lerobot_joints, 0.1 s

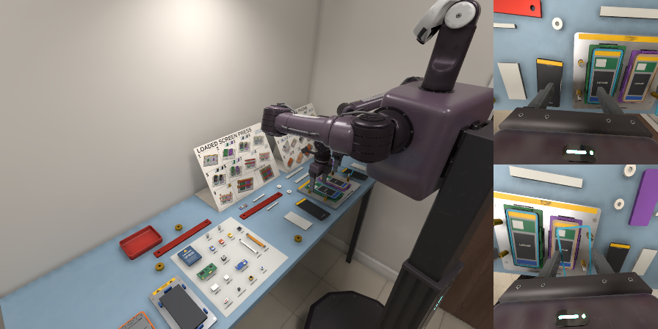R joints 84 45 -106 103 -71 -9 -57, 441 -192 89, 0 0 -100, 43 -90 0, 60. L joints 84 14 -107 100 -72 -9 5, 385 1 91, 0 -1 -100, 16 -99 1, 84. Torso joints 846. Base. Camera -250 796 774, 72 -47 -51, -55 -83 -1
{"right_j1.pos": 84.3, "right_j2.pos": 44.6, "right_j3.pos": -106.1, "right_j4.pos": 103.3, "right_j5.pos": -71.0, "right_j6.pos": -9.0, "right_j7.pos": -57.5, "right_grip.pos": 54, "left_j1.pos": 84.3, "left_j2.pos": 13.6, "left_j3.pos": -107.0, "left_j4.pos": 100.1, "left_j5.pos": -72.4, "left_j6.pos": -9.1, "left_j7.pos": 5.1, "left_grip.pos": 76, "t1.pos": 845.8, "forward.pos": 0.0, "left.pos": 0.0, "turn_left.pos": 0.0}

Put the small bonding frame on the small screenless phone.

{"right_j1.pos": 81.7, "right_j2.pos": 41.7, "right_j3.pos": -105.2, "right_j4.pos": 102.6, "right_j5.pos": -70.8, "right_j6.pos": -10.8, "right_j7.pos": -46.4, "right_grip.pos": 51, "left_j1.pos": 85.5, "left_j2.pos": 20.3, "left_j3.pos": -109.2, "left_j4.pos": 108.0, "left_j5.pos": -71.2, "left_j6.pos": -10.5, "left_j7.pos": 4.5, "left_grip.pos": 76, "t1.pos": 845.8, "forward.pos": 0.0, "left.pos": 0.1, "turn_left.pos": 0.0}
